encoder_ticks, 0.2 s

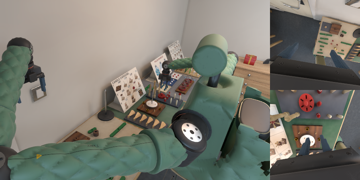R joints 68 96 -87 104 -85 72 -99, 524 -727 193, -4 12 -99, -96 -27 0, 34. L joints 110 58 -91 102 104 -103 45, 741 362 575, 0 0 -100, 0 -100 0, 110. Torso joints 769. Base. Camera -7 764 1051, 42 -75 -50, -85 -52 6
2821,3140,1057,3233,1080,2864,919,34,3299,2713,1011,3213,3226,877,2564,110,769,0,0,2048

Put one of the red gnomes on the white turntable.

2799,3142,1041,3186,1112,2835,857,34,3299,2713,1010,3212,3226,877,2564,110,769,0,0,2048
